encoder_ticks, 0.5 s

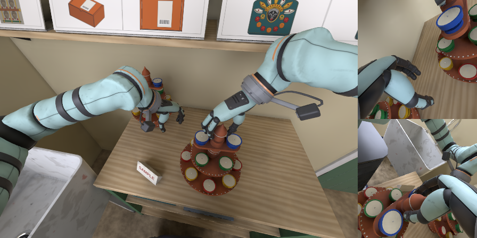R joints 95 69 -61 119 142 -76 -10, 404 -84 1008, 1 0 -100, -18 98 -1, 32, tips 13 17 105, 18 61 105, 3 62 106. L joints 76 52 -48 120 94 -88 56, 480 48 943, 0 0 -100, -64 77 0, 49, tips 13 -8 104, 18 -70 105, 4 -70 105. Torso joints 175. Base. Camera 193 4 1289, 67 5 -74, 6 -100 -1
3126,2837,1354,3402,3668,1186,1934,32,13,17,105,18,61,105,3,62,106,2918,2642,1502,3408,3120,1048,2681,49,13,-8,104,18,-70,105,4,-70,105,175,0,0,2048

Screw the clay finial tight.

3117,2767,1370,3313,3814,1029,1758,31,13,17,105,18,61,105,3,62,106,2918,2642,1502,3409,3121,1048,2681,49,13,-9,104,18,-70,105,4,-70,105,175,0,0,2048
